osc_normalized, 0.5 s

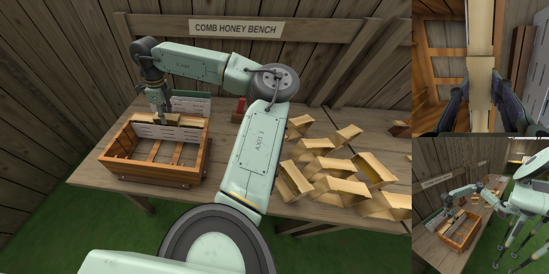R 658 246 134, 1 0 -100, 100 1 1, 39. Base. Head 8 49. Camera 234 11 518, 65 9 -75, 14 -99 0

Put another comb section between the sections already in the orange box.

[-0.001, 0.001, -0.022, 0.002, -0.002, -0.014, 0.17, 0.000, 0.000, 0.000, 0.000, 0.000]
